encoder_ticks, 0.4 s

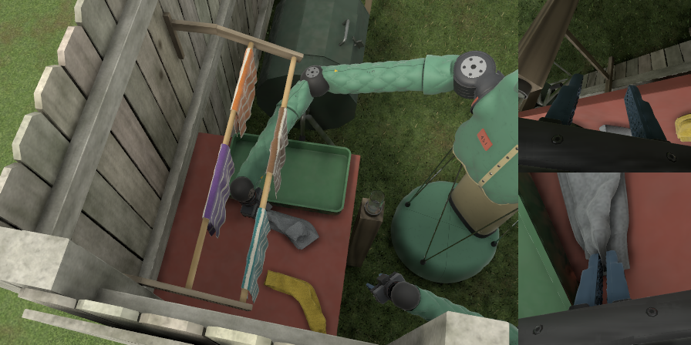R joints 71 40 -76 75 -91 90 -101, 897 -278 49, -17 17 -97, 71 70 0, 7. L joints 25 38 -28 120 67 -93 -32, 650 155 55, 7 -48 -88, 99 15 0, 49. Torso joints 730. Base. Camera 1053 346 1820, -12 -40 -91, -89 45 -8
2861,2502,1178,2905,1015,3072,900,7,2333,2477,1724,3419,2808,994,1684,49,730,0,0,2048

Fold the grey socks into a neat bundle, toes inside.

2878,2515,1153,2974,934,3050,969,6,2334,2476,1724,3419,2808,994,1684,49,729,0,0,2048
